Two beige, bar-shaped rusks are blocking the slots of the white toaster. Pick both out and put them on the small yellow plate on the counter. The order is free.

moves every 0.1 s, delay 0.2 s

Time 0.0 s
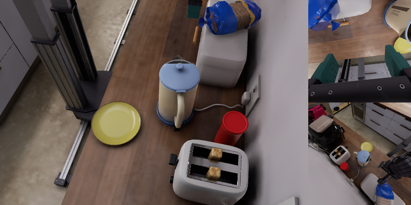C558 R531637427500600500481500402094e511588441

hold
B500495500
B499482500
B499466500
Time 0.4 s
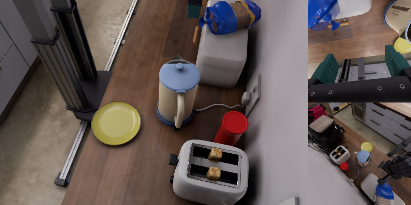C558 R531636427500600500481500402094e511588440

B499458500
B499461499
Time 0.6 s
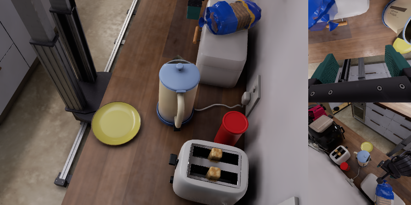C558 R530636422500600500481500402094e509588435

B499475499
hold
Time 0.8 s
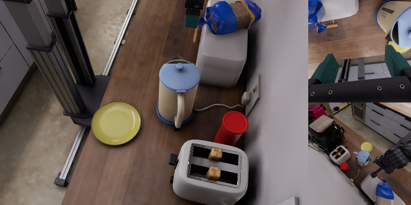C558 R528637411500600500481500402094e507588426

hold
hold
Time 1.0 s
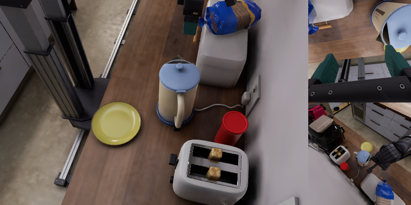C558 R527637409500600500481500402094e507588423

hold
hold
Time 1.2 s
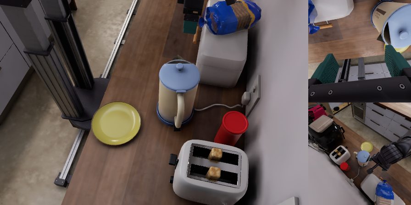C558 R528636410500600500481500402094e507588423

hold
hold
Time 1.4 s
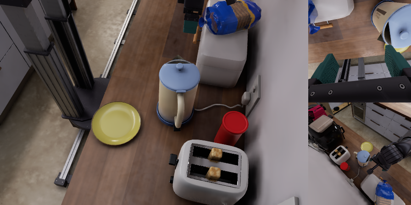C558 R527637410500600500481500402094e507588424

hold
hold
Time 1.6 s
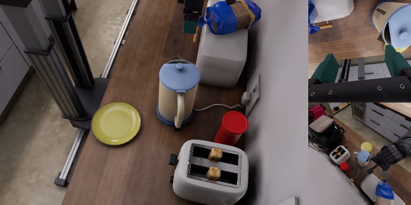C558 R528637410500600500481500402094e507588424

R493500489499500496460
R485499477498500492460
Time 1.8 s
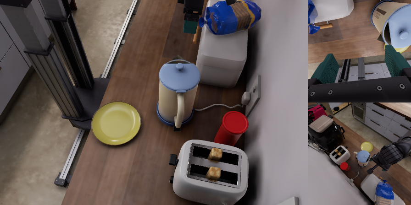C558 R527637410500600500481500402094e507588424

R475498464497500487460
R470497457497501485500
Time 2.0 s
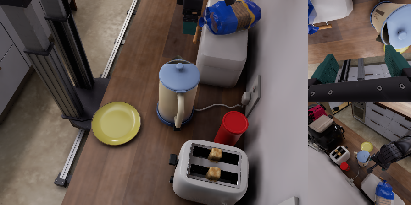C558 R526637408503600499481500402094e506588423

R467495454497501484460
R467494452496501484461
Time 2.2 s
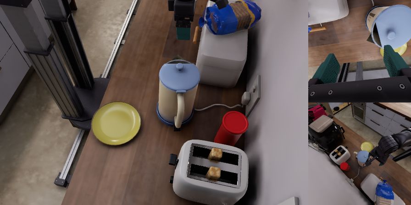C558 R519636398515599497481500402081e493588416

R467493452496500486500
R467492452496500487500
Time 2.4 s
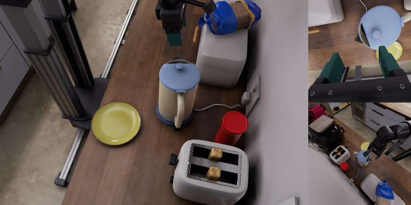C558 R513635389525597495480500402063e483588409

R467492452497501487500
R466492453497501488500
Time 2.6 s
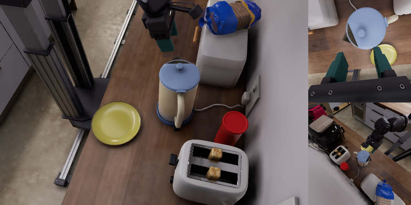C558 R508634382532595493480500402049e479588406

R466492453497501489500
R466492452498501490500
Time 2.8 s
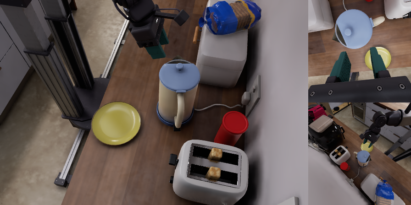C558 R500632370542590491480500402042e466588396

R466492452498501491500
R465492452498501492500
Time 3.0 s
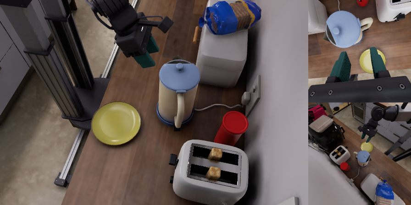C558 R493630361548587490479500402042e458588389

R465493453498500493500
R466494454499500494500
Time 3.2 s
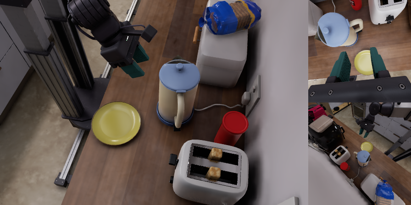C558 R486629352553584488479500402042e451588381

R469496458499500496500
R474497464499501498500
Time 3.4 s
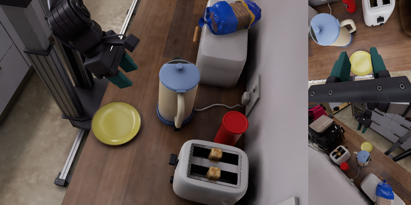C558 R479628343557581488479500402042e444588373

R480498473499501499500
R486499481
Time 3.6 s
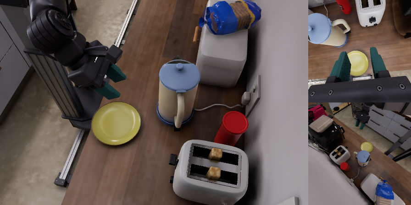C558 R474627336558580487479500402042e439588366

R492500490
hold
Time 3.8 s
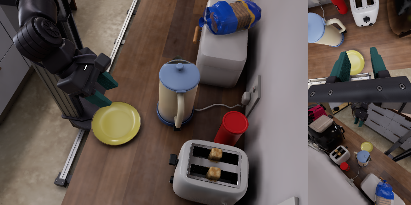C558 R471627331559580487478500402042e436588362

hold
hold
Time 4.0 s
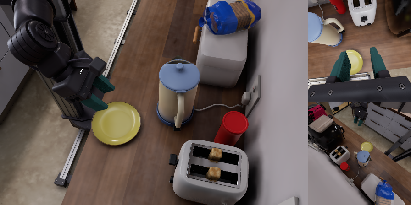C558 R470627330558580487478500402042e436588361

hold
R500501500
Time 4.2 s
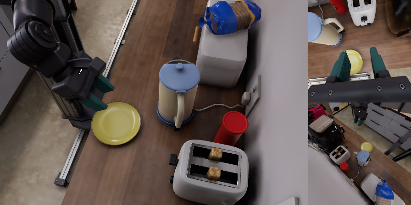C558 R470627330558580487478500402042e436588361

R500503500
R500508500e500508499
R500514500e500515499
